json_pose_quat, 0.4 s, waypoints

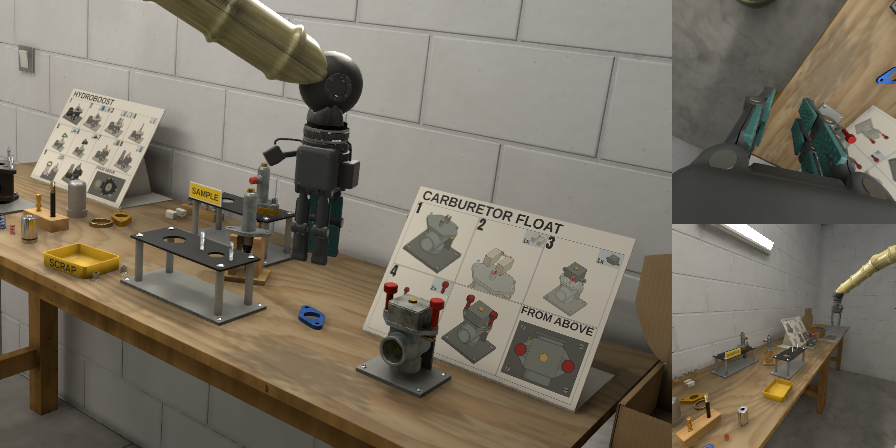R 710 -231 257, 0 0 -100, 80 60 0, 35. Base. Camera 112 -1135 595, 55 79 -27, 83 -55 9
{"arm": {"position": [0.710, -0.231, 0.257], "rotation": [0.001, -0.445, -0.896, 0.001], "gripper": 0.035}, "base": [0.000, 0.000, 0.000]}

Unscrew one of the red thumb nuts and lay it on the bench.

{"arm": {"position": [0.771, -0.211, 0.247], "rotation": [-0.001, -0.713, -0.701, 0.001], "gripper": 0.034}}
